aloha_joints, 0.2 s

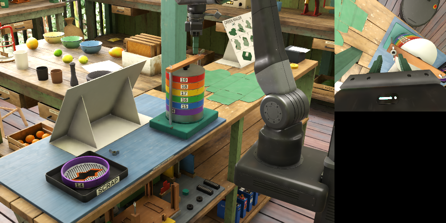R joints 20 30 70 0 81 -50, 523 -238 315, 0 0 -100, -51 86 0, 46. Torso joints 528. Camera -261 1218 796, 49 -77 -42, -84 -54 0
[0.347, 0.515, 1.219, -0.003, 1.406, -0.879, 0.42, 0.528]

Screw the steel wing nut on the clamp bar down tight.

[0.358, 0.563, 1.145, -0.002, 1.432, -0.891, 0.42, 0.528]
